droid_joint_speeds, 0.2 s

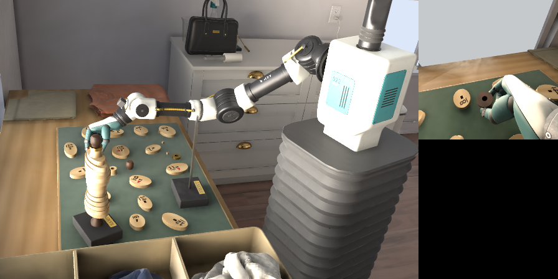R joints 36 31 57 37 -44 37, 647 -487 49, 43 44 -79, 71 -70 -1, 7, tips 15 30 124, 16 60 125, 6 44 65, -10 41 57, -22 41 52. Torso joints 310. Base. Camera 1068 743 822, -52 -71 -47, -84 54 11

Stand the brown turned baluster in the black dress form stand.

[-0.29, 0.28, 0.89, 0.41, -0.58, -0.03, 1.00, 0.000, 0.000, 0.000, 0.000, 0.000, 0.000, 0.000, 0.000, 0.000, 0.000, 0.000, 0.000, 0.000, 0.000, 0.000, 0.000, 0.000, 0.000, 0.00]
